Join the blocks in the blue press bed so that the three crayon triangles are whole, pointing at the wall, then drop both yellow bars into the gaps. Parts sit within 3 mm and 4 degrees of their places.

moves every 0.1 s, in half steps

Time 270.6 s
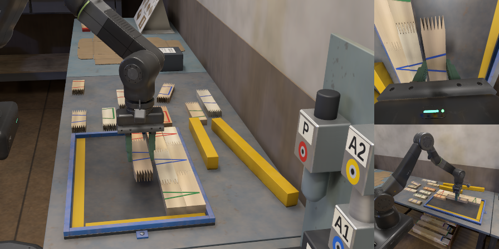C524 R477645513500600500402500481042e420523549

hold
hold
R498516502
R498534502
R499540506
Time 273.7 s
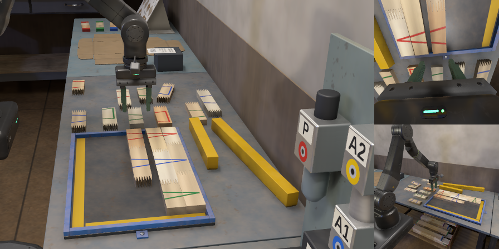C524 R468636575500600500401500483057e406509582

R482502623500502500500
R484514611
R486530591
R491540553502500500500
R496538522
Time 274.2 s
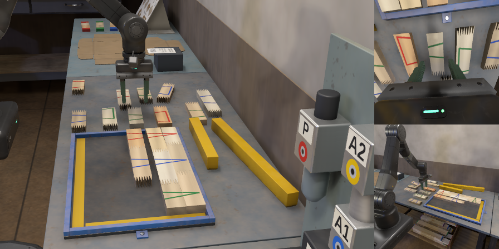C524 R465642601500600499401500484057e406511596

R497524504
hold
hold
hold
hold
hold
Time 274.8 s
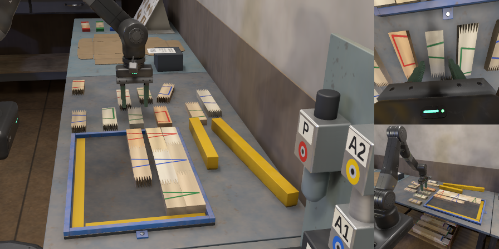C524 R464645602500600500401500484057e408513597

R499500496
hold
hold
hold
R498520498
R499540496
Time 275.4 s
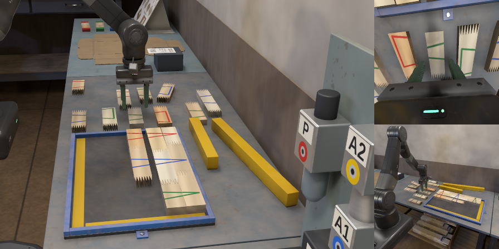C524 R464647601500600500401500484057e409514597

R501546496
R498536498500500500460
R498522500500500500460
R498508500500500498460
hold
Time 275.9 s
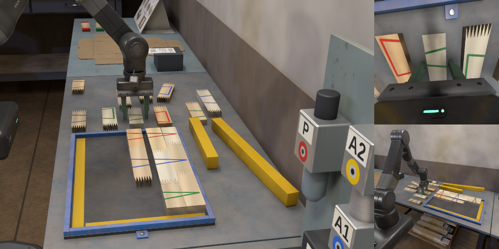C524 R465655601500600500401500484047e414519599

R498498500500500500460
R500500500500500500490
R498500500500500500490
R498498498500500500490
hold
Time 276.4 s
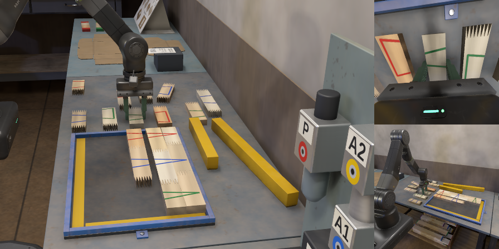C524 R465655601500600500401500484042e414518599

hold
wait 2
R498478500
R498452498
R498424489
R501412474
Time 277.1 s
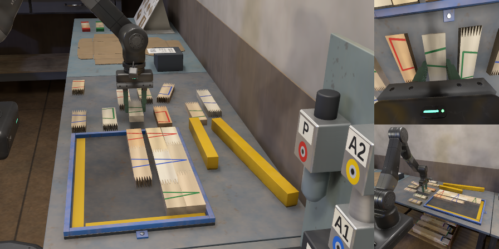C524 R465646600500600500401500484042e409513597

R508434434
R515468395
R521492374
R519498371
R517500373
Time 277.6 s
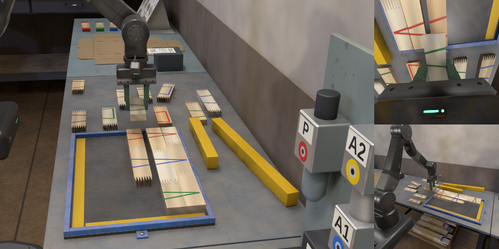C524 R469637574500600500401500484042e407510582

R517498373
R517498373498498500500
R517500373
R518500375
R518498375
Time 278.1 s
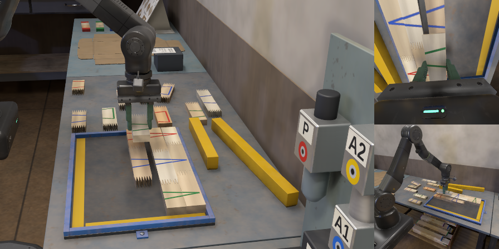C524 R474637543500600500401500483042e413514565

R516498375
R516498375
R516498375500498500500
R516498375
R518498375
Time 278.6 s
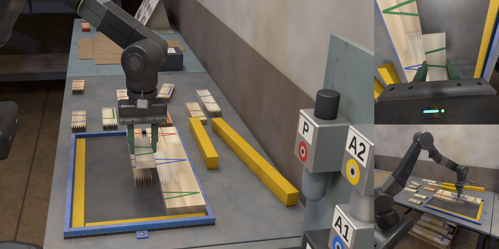C524 R479637505499600501402500482042e418522546

R518500377
R516510387
R511520402
R507530438
R503534474
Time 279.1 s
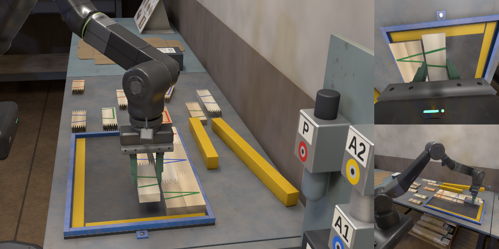C524 R483642478499600501402500482042e423536530

R499522496
R498506500
hold
hold
R499498504
hold
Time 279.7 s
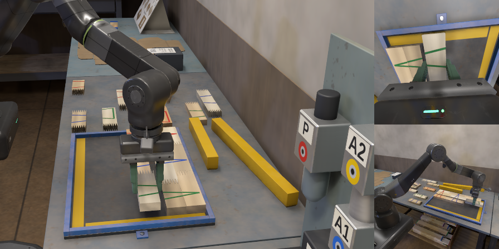C524 R484645477500600500402500482042e424538530

hold
R497496506
hold
hold
hold
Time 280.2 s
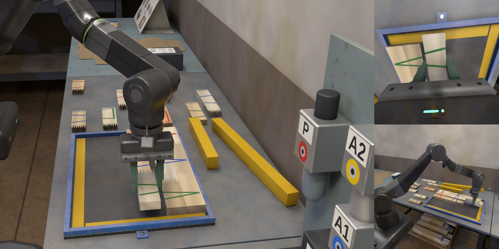C524 R484645477500600500402500482042e424537530

R498516502
R498534502
R499542506
R498534512
R494518521
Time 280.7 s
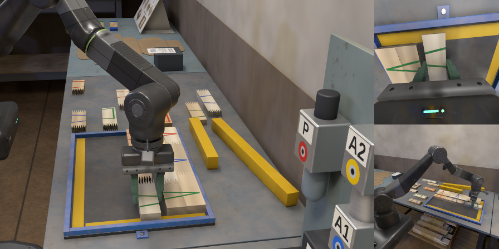C524 R484653479500600500402500482042e427541529

R491504527
R491500529
R493500525500500500510
R495500517500500500506
hold
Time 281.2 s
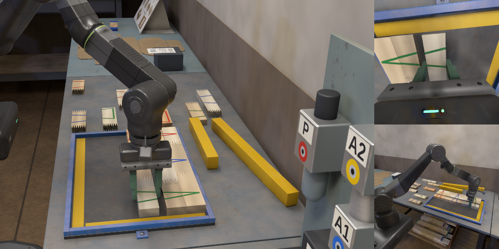C524 R482653484500600500402500482050e426538532

R496500509500500500500
hold
hold
hold
R498498500
hold
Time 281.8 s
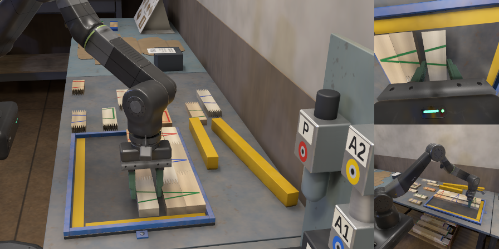C524 R482653484500600500402500482048e426538532

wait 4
R498498500
hold
hold
hold
R498476502
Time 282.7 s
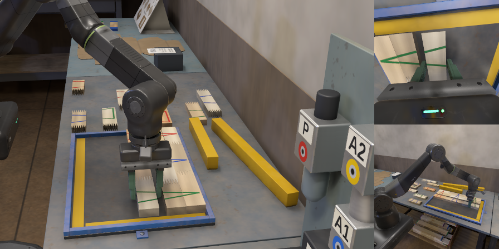C524 R482653484500600500402500482048e426538532

R493458507
R474458534
R454470565
R440482587
R434494596
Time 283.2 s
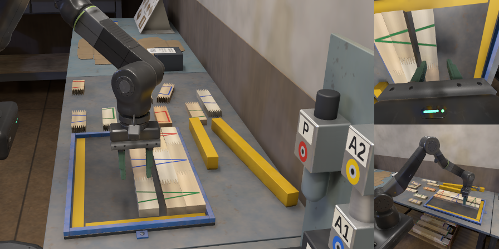C524 R474645496500600500402500482048e419526540

R432498596
R437502590
R454522565
R475542536
R501538516
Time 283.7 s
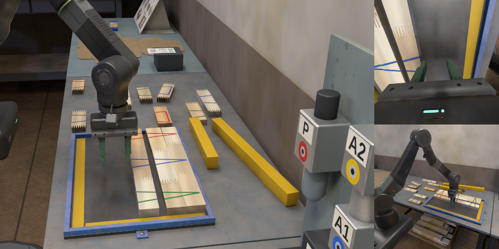C524 R461650515500600500402500482048e415519549

R519518507
R525504507
R525498507
R515496505
hold
